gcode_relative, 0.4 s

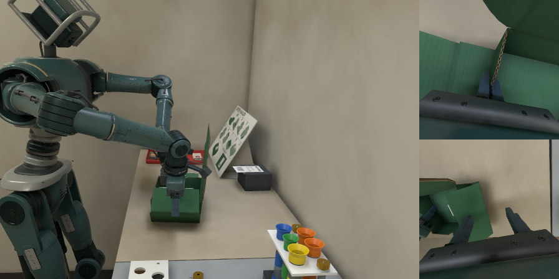R 494 -226 954, -1 30 -95, 6 -95 -30, 71. L 479 79 868, 42 2 -91, 6 -100 1, 3. Base. Camera 617 -1209 1403, -3 97 -24, 100 5 5

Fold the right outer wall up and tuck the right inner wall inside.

T1 G91 G1 X-3.8 Y57.0 Z-8.6 A-3.1 B-0.3 C0.1 S81.7
T2 G91 G1 X0.0 Y0.0 Z0.0 A0.0 B0.0 C0.0 S0.0
